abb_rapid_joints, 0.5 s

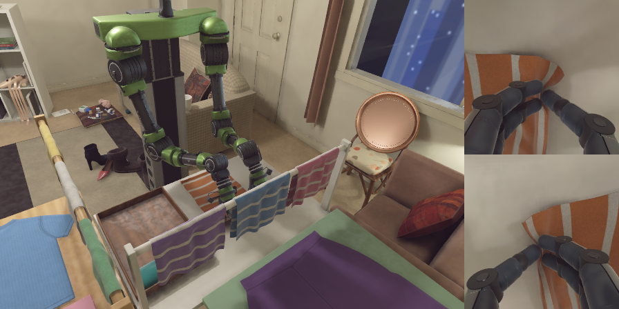R joints -17 18 92 -17 -66 -157, 645 -85 61, 12 0 -99, -99 9 -12, 0, tips 0 -9 146, 12 5 147, -12 7 148. L joints -16 18 93 -13 -65 -163, 645 84 62, 13 0 -99, 99 0 13, 0, tips 0 9 147, 12 -7 148, -12 -6 148. Torso joints 551. Base. Camera 1304 -609 1004, -63 50 -59, 60 80 5
T_ROB_R: MoveAbsJ [-16.9,17.9,92.1,-16.8,-65.8,-157.0], vmax, fine, tool0;
T_ROB_R: g_MoveTo 0.0;
T_ROB_R: Set_thumb [0.0,-9.5,146.5];
T_ROB_R: Set_index [11.5,5.0,147.0];
T_ROB_R: Set_middle [-11.5,6.5,147.9];
T_ROB_L: MoveAbsJ [-16.5,17.6,92.8,-13.3,-64.7,-163.1], vmax, fine, tool0;
T_ROB_L: g_MoveTo 0.0;
T_ROB_L: Set_thumb [0.0,8.5,146.5];
T_ROB_L: Set_index [11.5,-7.3,147.6];
T_ROB_L: Set_middle [-11.5,-6.1,147.8];
Set_torso [551.0];
Set_base [0.0,0.0,0.0];

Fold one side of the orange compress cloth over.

T_ROB_R: MoveAbsJ [-21.0,5.7,111.0,-23.3,-63.5,-153.4], vmax, fine, tool0;
T_ROB_R: g_MoveTo 0.2;
T_ROB_R: Set_thumb [0.0,14.7,133.0];
T_ROB_R: Set_index [11.5,-13.4,137.7];
T_ROB_R: Set_middle [-11.5,-14.2,137.3];
T_ROB_L: MoveAbsJ [-20.2,5.2,111.7,-19.4,-61.9,-159.8], vmax, fine, tool0;
T_ROB_L: Set_thumb [0.0,-16.6,132.8];
T_ROB_L: Set_index [11.5,11.9,137.9];
T_ROB_L: Set_middle [-11.5,13.5,138.0];
